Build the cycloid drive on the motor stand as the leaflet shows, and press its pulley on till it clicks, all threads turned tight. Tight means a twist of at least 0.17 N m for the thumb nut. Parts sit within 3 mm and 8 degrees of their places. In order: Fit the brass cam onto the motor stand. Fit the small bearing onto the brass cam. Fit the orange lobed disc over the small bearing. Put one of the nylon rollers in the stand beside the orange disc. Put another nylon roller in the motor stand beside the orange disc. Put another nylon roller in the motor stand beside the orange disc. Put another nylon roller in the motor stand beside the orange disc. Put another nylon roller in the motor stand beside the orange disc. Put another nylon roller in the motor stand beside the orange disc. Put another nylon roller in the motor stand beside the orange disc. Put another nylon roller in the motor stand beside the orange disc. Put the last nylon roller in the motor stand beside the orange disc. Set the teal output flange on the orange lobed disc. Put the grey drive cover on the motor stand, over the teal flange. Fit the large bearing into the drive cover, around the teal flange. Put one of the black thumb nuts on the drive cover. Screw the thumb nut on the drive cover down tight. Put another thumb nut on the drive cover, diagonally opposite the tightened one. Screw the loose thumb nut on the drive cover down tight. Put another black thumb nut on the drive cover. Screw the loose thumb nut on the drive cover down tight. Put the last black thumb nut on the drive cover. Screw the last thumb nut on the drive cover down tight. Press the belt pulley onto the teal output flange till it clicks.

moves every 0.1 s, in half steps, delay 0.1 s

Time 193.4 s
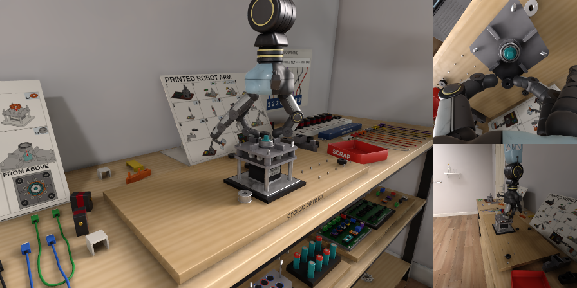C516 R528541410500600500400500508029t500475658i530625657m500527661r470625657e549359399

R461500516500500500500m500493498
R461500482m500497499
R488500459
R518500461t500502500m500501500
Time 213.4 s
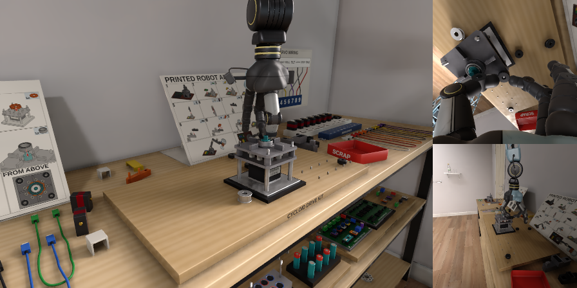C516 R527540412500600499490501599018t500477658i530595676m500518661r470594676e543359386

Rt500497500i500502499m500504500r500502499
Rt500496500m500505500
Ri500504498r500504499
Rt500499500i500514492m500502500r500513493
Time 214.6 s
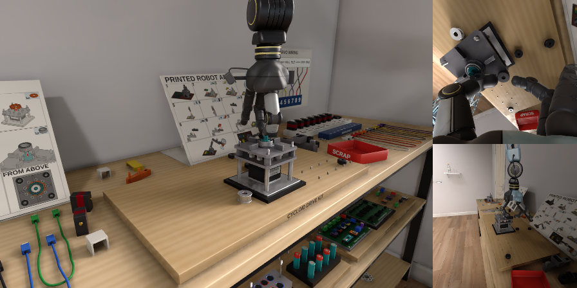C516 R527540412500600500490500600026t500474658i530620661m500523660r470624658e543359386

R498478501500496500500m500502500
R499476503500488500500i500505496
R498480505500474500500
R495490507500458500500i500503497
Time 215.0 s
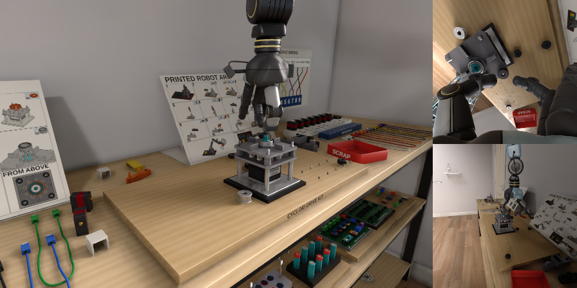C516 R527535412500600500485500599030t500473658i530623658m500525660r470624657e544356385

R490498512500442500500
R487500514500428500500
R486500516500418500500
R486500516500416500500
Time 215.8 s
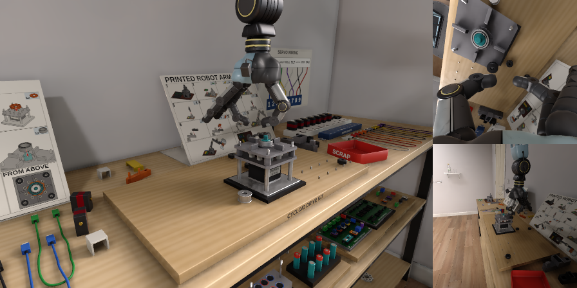C516 R522536418500600499407500536030t500472658i530625657m500525660r470625657e548356396

R486534516490420503500
R488550515489430501500e506554560
R491560509493448499500e495564543
R493566504496468500500e490568532
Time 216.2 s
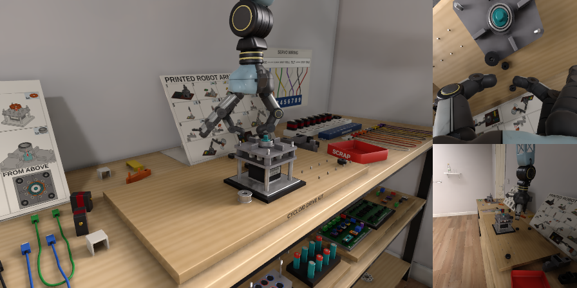C516 R519544421501600493402500483030t500472658i530625657m500525660r470625657e551363408

R497558504498484501500
R502542504498494501500
R500522500
hold
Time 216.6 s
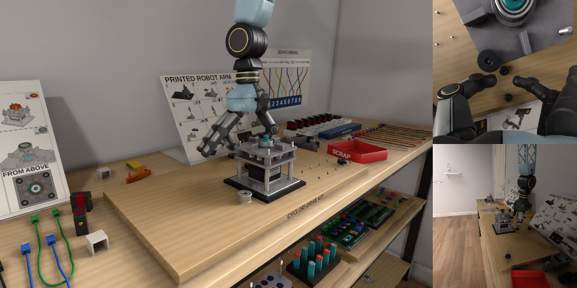C516 R519554422503600491404500472030t500472658i530625657m500525660r470625657e549375412

R500502500
hold
hold
hold
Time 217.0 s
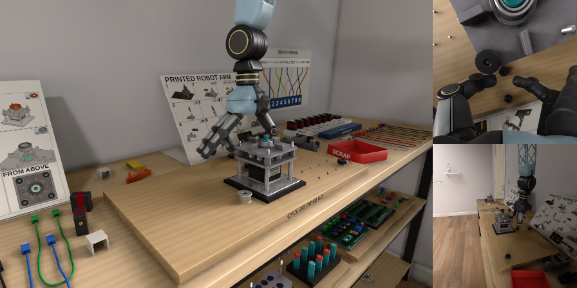C516 R518555422502600491404500472030t500472658i530625657m500525660r470625657e549376413

R502508499500502500500
R502516499500506500500
R502530499500508500500
R500538500500508500500
R500536500
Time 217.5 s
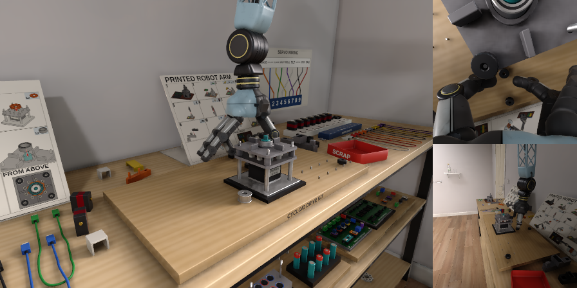C516 R519558421502600491403500475030t500472658i530625657m500525660r470625657e548379413

R500526500
R500512500
hold
hold
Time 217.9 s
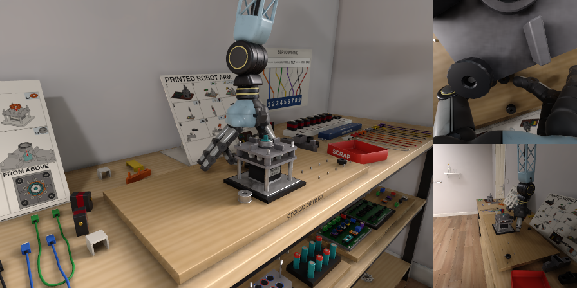C516 R519564421502600491403500477030t500472658i530625657m500525660r470625657e547384414

Rt500502500m500498500
R501500502t500505500m500495500
hold
Rt500504500m500495500
Rt500503500m500495500
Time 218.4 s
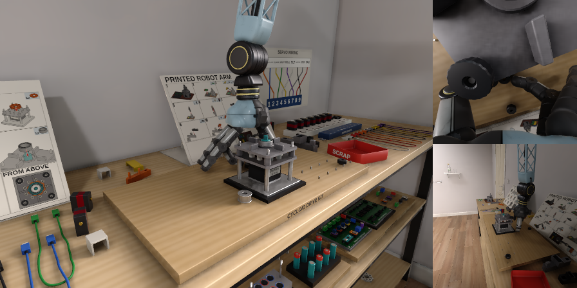C516 R519564421502600491403500477023t500476658i530625657m500522660r470625657e547384414

Rt500503500m500495500
Rt500499500m500499500
Rt500501498i500497502m500495497r500498502
Ri500494505r500494505
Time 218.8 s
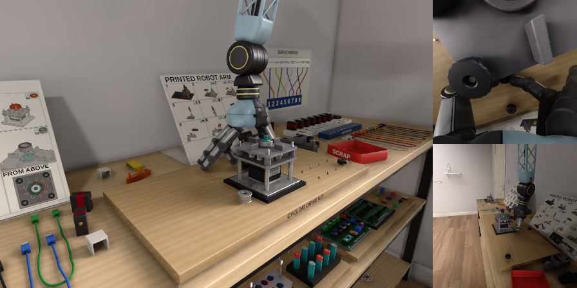C516 R519564421502600491403500477019t500477658i530625657m500519661r470625657e547384414

Rt500503498i500494505m500495498r500493506
Rt500504499i500495504
Ri500494505m500494498r500494505
Rt500505498i500493505r500495504
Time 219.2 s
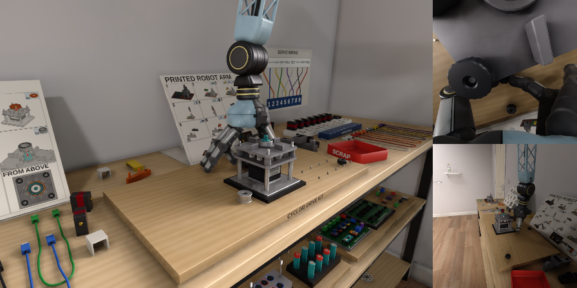C516 R519564421502600491403500477017t500477658i530618662m500518660r470618663e547384414

Rt500505498i500493505m500492497r500495503
R500496500t500506497i500492505m500491496r500497502
R500486500i500493504r500496502
R500468500t500507497i500494504m500490495r500494504
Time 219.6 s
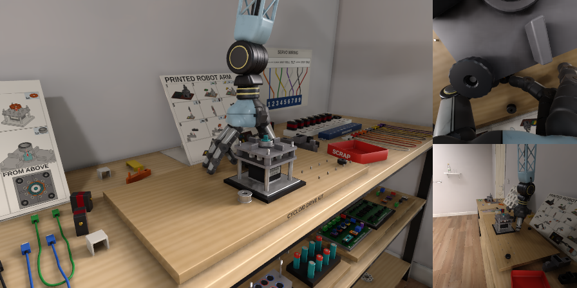C516 R519563421502600491403500477017t500477658i530609668m500518660r470612667e547384414

R500448500i500495503m500489495r500493504
R500424500t500508496i500495503m500488494r500492504
R502404499t500509496i500495503m500487494r500494504
R502394487500502500500i500495503m500486493r500494503
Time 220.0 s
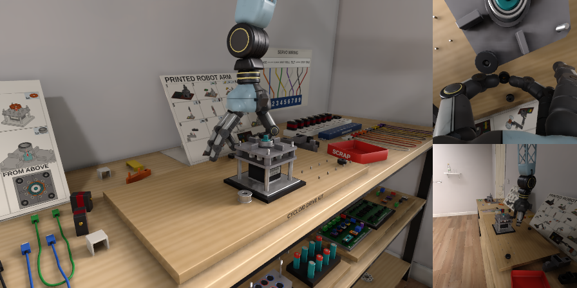C516 R519551421502600491403500477017t500477658i530603672m500518660r470603672e549375413

R505394470500506500500t500510495i500495503r500494503
R508410446499512498500
R511430422499518498500i500497501r500496502
R514458402499522498500
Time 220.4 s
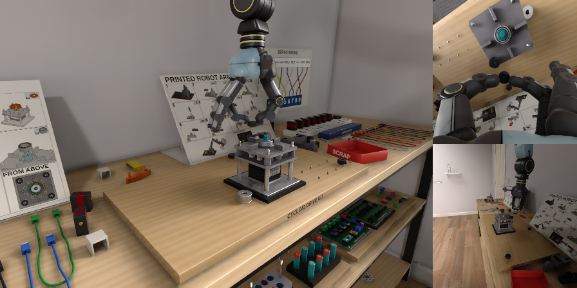C516 R520531414501600491401499483017t500478658i530598675m500518660r470597675e554355406

R514478389499524498500i500498501
R515494391499524498500
R514502398500522500500
R514514418499518498500
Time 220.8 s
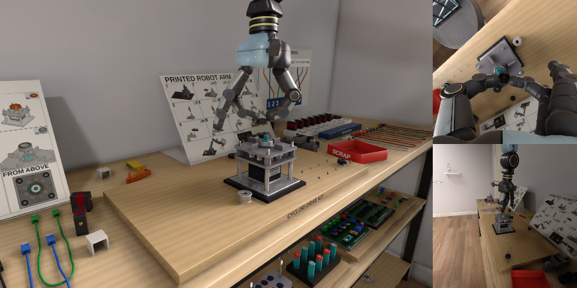C516 R523527392500600491400500500017t500478658i530596676m500518660r470595676e552347393

R510528441499512498500
R506536468499508498500
R502534486
R501520497
